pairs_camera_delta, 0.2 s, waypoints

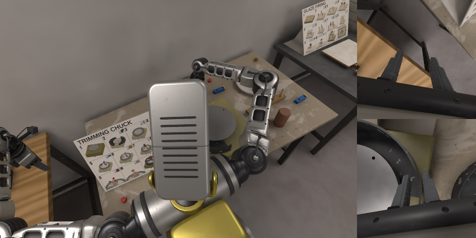R 64 -76 961, -17 80 58, -72 -50 48, 22. L -552 182 751, 12 58 80, 82 40 -41, 48. Base. Camera 895, -12 -58 -80

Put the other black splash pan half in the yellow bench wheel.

R: position x=-3 y=-15 z=-20 rotation rx=+0.0 ry=+0.0 rz=-0.1 | L: position x=+0 y=+0 z=+0 | base forward=+0 left=+0 turn_left=+0.0
